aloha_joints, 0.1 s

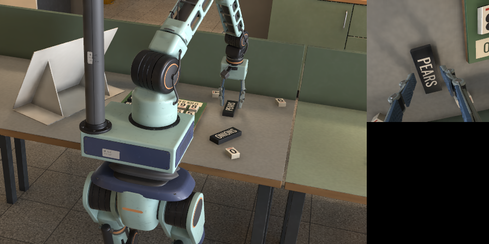R joints 18 45 2 97 3 28 -20, 580 -143 41, 18 0 -98, -2 100 0, 58. Torso joints 384. Base. Camera -1236 -390 850, 87 21 -45, 26 -96 6
[0.311, 0.780, 0.041, 1.698, 0.055, 0.491, -0.350, 0.42, 0.384, 0.000, 0.000, 0.000]

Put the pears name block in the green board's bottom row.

[0.311, 0.798, 0.041, 1.698, 0.055, 0.474, -0.351, 0.42, 0.384, 0.000, 0.000, 0.000]
